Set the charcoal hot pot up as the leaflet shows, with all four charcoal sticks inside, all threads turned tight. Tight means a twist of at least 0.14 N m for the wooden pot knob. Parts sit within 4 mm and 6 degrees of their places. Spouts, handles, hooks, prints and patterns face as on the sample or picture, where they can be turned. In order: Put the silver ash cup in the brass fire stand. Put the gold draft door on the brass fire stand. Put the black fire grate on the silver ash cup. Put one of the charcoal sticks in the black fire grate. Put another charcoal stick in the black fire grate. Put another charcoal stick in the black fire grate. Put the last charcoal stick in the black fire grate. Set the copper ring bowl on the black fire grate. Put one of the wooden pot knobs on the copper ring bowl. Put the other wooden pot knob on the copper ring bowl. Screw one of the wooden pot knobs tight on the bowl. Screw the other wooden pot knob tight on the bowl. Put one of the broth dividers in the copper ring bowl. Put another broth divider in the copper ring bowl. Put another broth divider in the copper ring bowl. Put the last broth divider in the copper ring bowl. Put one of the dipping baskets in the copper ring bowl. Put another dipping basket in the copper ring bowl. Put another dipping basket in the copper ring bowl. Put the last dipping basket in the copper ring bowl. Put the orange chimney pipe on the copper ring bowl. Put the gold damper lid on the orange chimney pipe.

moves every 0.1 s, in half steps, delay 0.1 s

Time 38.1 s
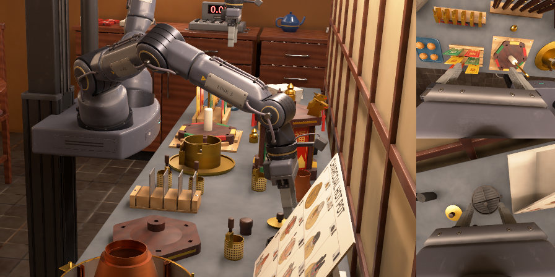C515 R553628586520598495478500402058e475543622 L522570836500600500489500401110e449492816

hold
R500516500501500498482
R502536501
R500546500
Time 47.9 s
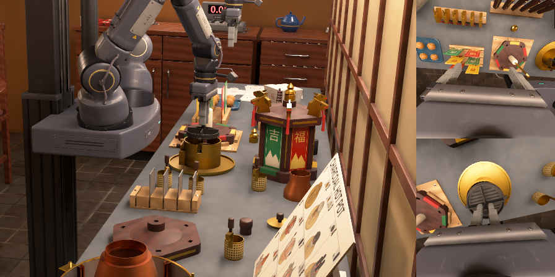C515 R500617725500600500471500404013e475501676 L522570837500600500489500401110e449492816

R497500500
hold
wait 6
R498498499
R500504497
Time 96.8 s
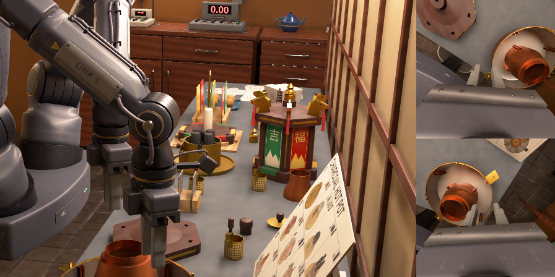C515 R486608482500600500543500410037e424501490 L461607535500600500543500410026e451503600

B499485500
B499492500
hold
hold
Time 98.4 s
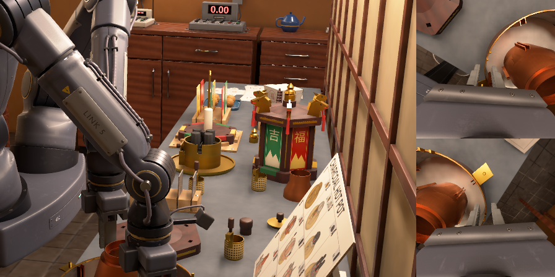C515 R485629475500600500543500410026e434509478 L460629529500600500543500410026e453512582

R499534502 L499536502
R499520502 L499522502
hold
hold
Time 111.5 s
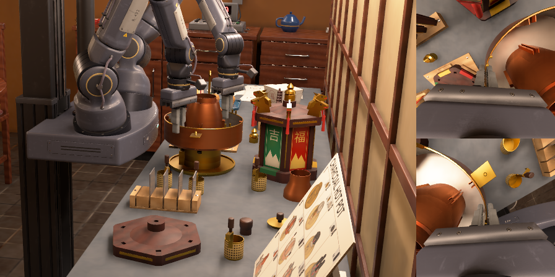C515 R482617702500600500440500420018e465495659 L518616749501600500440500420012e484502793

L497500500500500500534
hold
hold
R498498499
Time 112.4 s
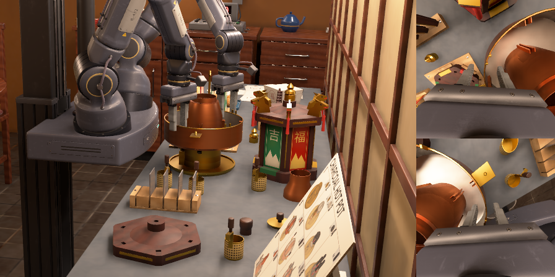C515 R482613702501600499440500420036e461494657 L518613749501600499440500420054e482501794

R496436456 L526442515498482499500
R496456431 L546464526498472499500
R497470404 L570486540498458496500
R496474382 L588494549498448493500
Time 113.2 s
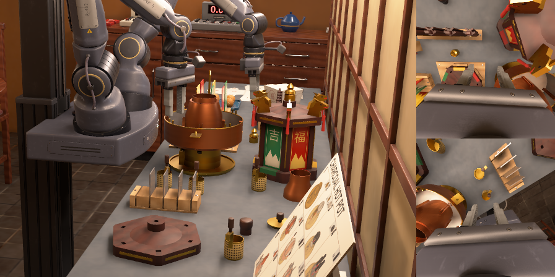C515 R481595668501600500440500420036e422491643 L543602763507600499488500401054e481501796

R496474369 L612500568503432490500
R496476379 L607506564503434490500
R495480399 L603528560503438492500
R497486429 L594554556503444492500e572566486
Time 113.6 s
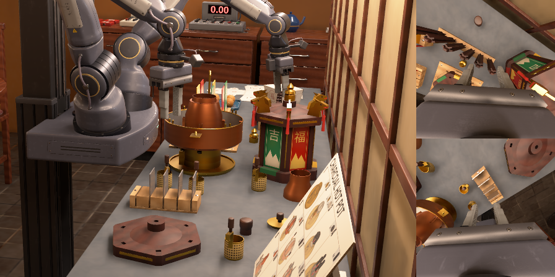C515 R480591645501600500440500420036e413491646 L563602775512599504530500405054e492508794

R498492460 L582578552503450492500
L571592546505454494500
L560592537504462495500
L554586532504468495500
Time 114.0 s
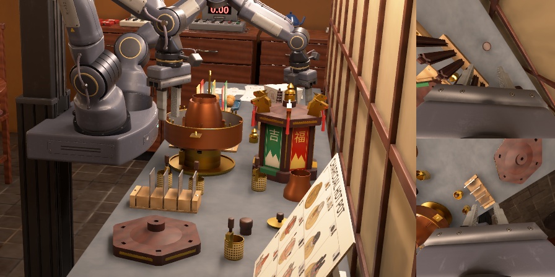C515 R480588632501600499440500420036e413491647 L584616788513598512568500426054e507523790

L537568524502478497500
L520552510502486497500
L508530503
hold
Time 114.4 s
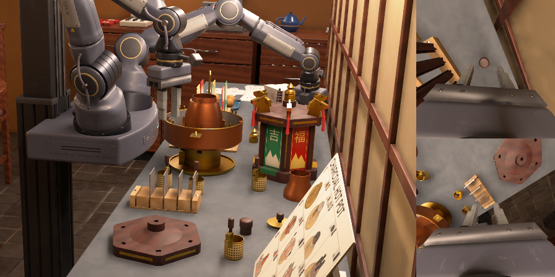C515 R480588632501600499440500420036e413491647 L592632793512598516580500440054e515538788

hold
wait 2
R498498499
L497500500
L496512505
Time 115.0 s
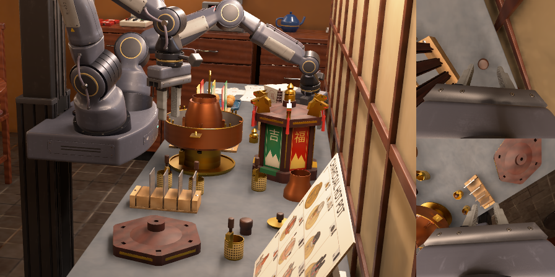C515 R480588632501600499440500420036e413491647 L593633793513598517580499440054e516539787

L494528511499500502500
L494540511
L498542506
L499538502
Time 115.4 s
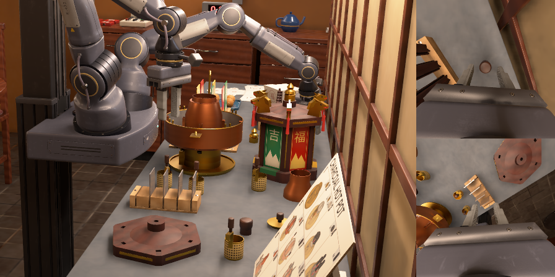C515 R480588632501600499440500420036e413491647 L592638795512598516580500440054e517542788

L497536500
L497522500
hold
L499498502
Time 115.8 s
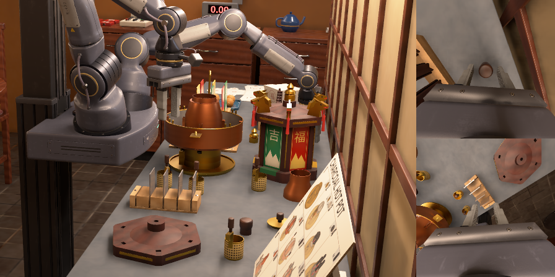C515 R480588632501600499440500420036e413491647 L592646795512598516580500440054e518547788

hold
hold
hold
L498498499500500500471
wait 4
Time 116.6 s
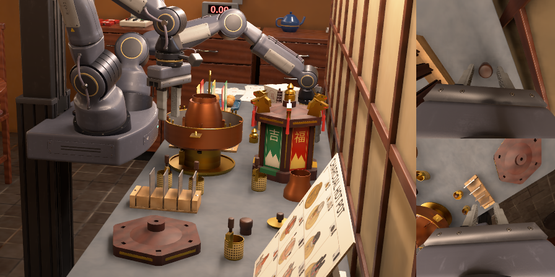C515 R480588632501600499440500420036e413491647 L592646795512598516580500440045e518547788

hold
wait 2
L497490500500500500493
L497466500500500500504
L496438499
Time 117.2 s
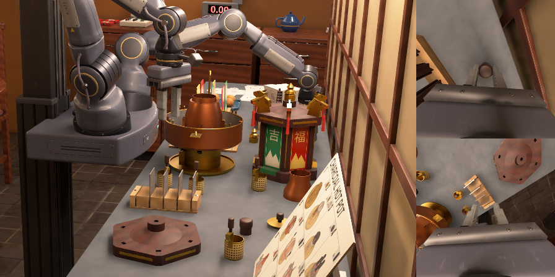C515 R480588632501600499440500420036e413491647 L592645795512598516580500440030e518546788

L488412496
L472398491
L455386483e452408506
L443384478e442404505
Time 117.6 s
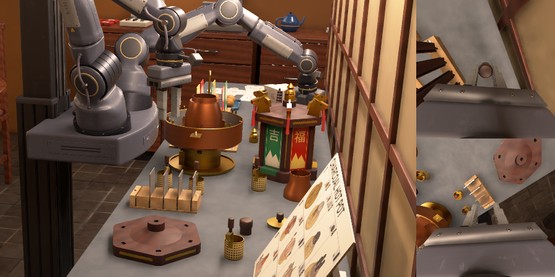C515 R480588632501600499440500420036e413491647 L590629794512598516580500440030e514534788

L436384475e435406502
L427392473e429412500
L409408467e420416501
L394434460e416424503
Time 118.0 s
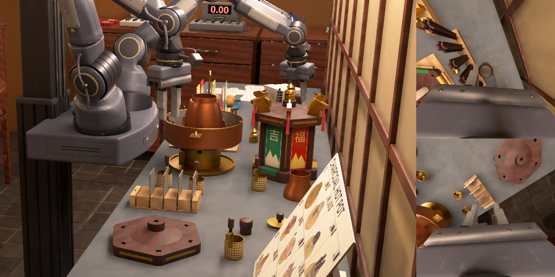C515 R480588632500600499440500420036e413491647 L577606789513598516580499440030e500514789

L382464456
L376486453
L373498454
L373504454
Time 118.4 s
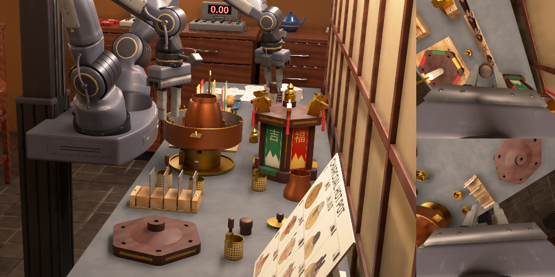C515 R480588632500600499440500420036e413491647 L554597780513598516580499440030e482499789

L375510452
L375514452
L373516451
L382514456
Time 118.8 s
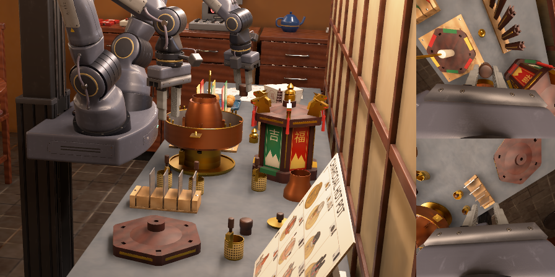C515 R480588632500600499440500420036e413491647 L528599770513598516580500440030e467492790

L400512462
L425514472
L451524482
L473526492
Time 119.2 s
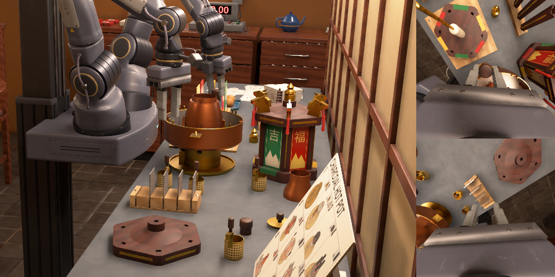C515 R480588632501600499440500420036e413491647 L508602762513598516580500440030e459490791

L488516496
L496504499
hold
hold
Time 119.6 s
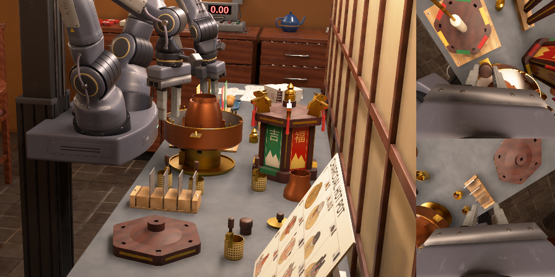C515 R480588632501600499440500420036e413491647 L505605761512598516580500440030e461490790

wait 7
L499500502
L500500503
hold
hold
hold
L497500500
L499504502
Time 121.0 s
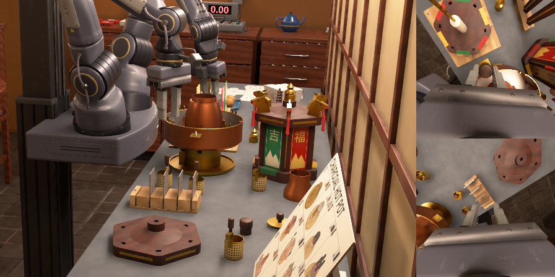C515 R480588632501600499440500420036e413491647 L505605761512598516580500440030e461490790

L499510504
L501512506
L499510504
L499510502
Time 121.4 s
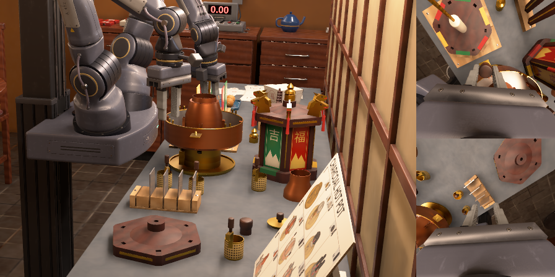C515 R480588632501600499440500420036e413491647 L505607762512598516580500440030e462491789

L499510502
L499512502
L499510502
hold
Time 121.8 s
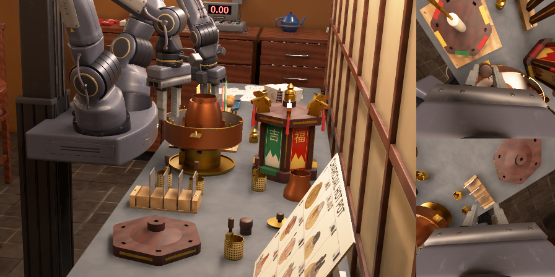C515 R480588632501600499440500420036e413491647 L505610761512598516580500440030e464491788

L499500502
hold
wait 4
R515512491500500500518
R533528480
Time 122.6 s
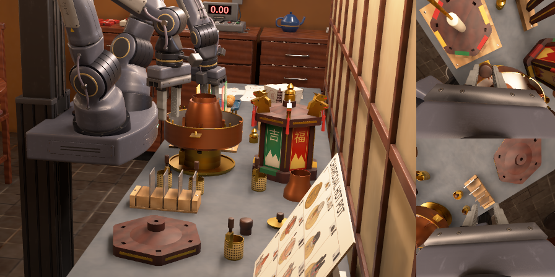C515 R480588632501600499440500420036e413491647 L505610761512598516580500440030e465491787

R557548466
R573562459
R584570452
R587572451
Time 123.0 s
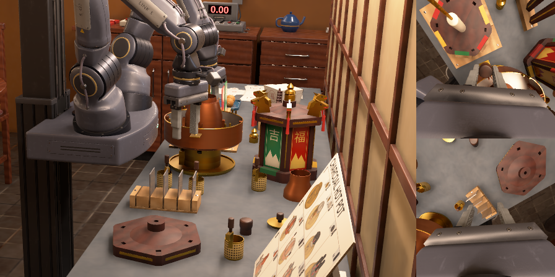C515 R493599625500600499440500420054e430491642 L505610761512598516580500440030e465491787

R589574448
R589574448
R590576447
R588574450500500500500
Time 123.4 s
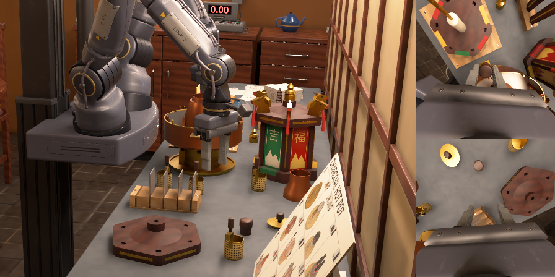C515 R512615614500600500440500420054e455500634 L505610761512598516580500440030e464491787

R579564455
R568556462
R547550473
R527540485
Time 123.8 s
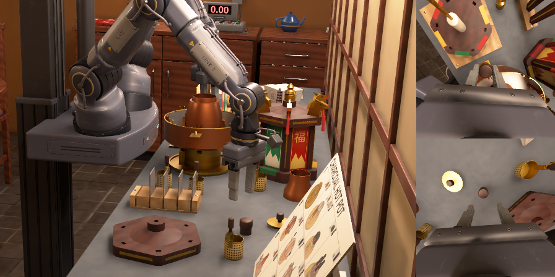C515 R527628605499600500440499420054e473514627 L505610761512598516580500440030e464491787

R509522495
R503506500
hold
hold
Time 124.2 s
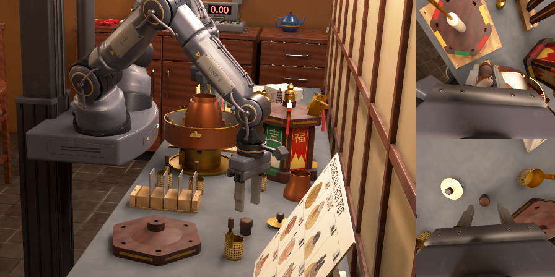C515 R530633604500600500440500420054e477520625 L505610761512598516580500440030e464491787

R499498502
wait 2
R499516504
R498534506501498498500
R498544506
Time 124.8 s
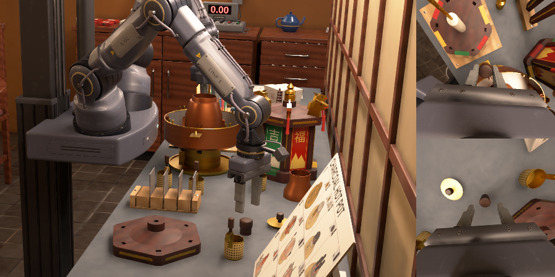C515 R530635604500600500440500420054e478520625 L505610761512598516580500440030e464491787

R498544503
R499540502
R499534502
R499520502
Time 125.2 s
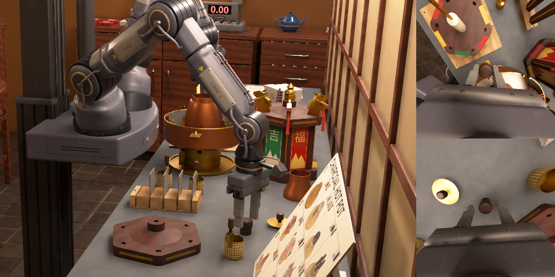C515 R530643605500600500441500420054e481526624 L505610761512598516580500440030e464491787

hold
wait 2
R499498502500500500471 L499500502500500500518
hold
hold
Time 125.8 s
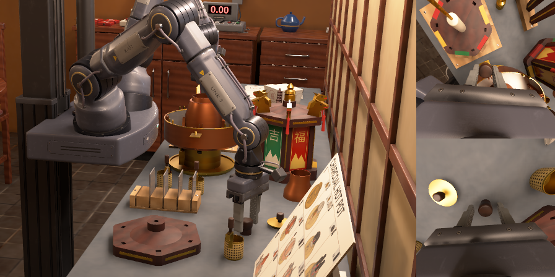C515 R530646605500600500441500420054e482527623 L505610761512598516580500440030e464491787

hold
hold
hold
hold
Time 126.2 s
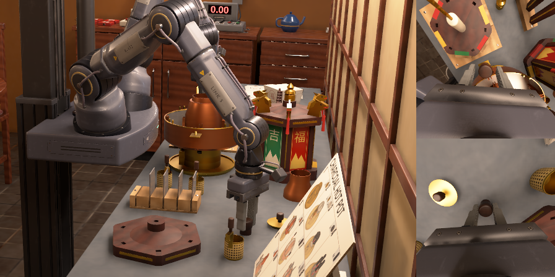C515 R530646605500600500440500420031e482527623 L505610761512598516580500440048e464491787

hold
R499484502500500500493 L499498502500492500500
R499460502500500500504 L499498502497476500500
R496442512500490500500 L498500503493456502500
R489438524500474500500 L498502503492436504500
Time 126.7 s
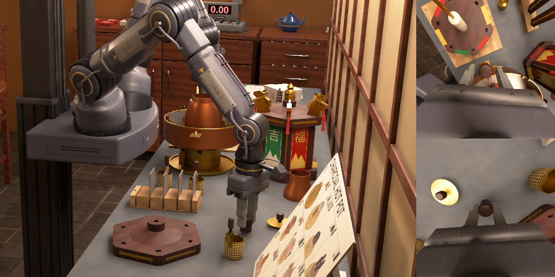C515 R530643605500600500441500420030e481525624 L505610761511598516584500446048e465491787

R482446542500454500500 L498500503489424504500
R477458555500438500500 L499500502489418501500
R474466566500426500500 L497500500487416500500
R470470571500422500500 L498500499488418499500
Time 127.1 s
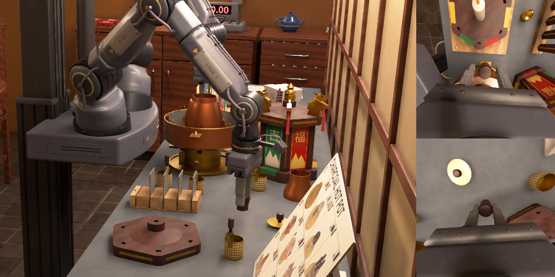C515 R527632612500600500467500406030e474516627 L505610762501599512600500495048e466491787

R471468576500416500500 L498498499488418496500
R469468578500414500500 L497498500489420494500
R469468578500414500500 L497500500491432495500
R468468576500414500500 L499500502492448497500
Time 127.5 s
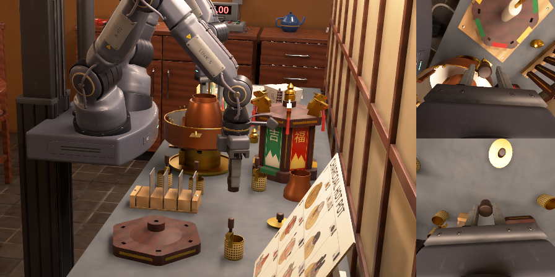C515 R521626627500600500524500403030e468509629 L505610761499600504587499550048e464491787

R471468576499414502500 L500498500497468498500
R469468575500416503500
R469468575502416501500e475486503
R469468575502414501500
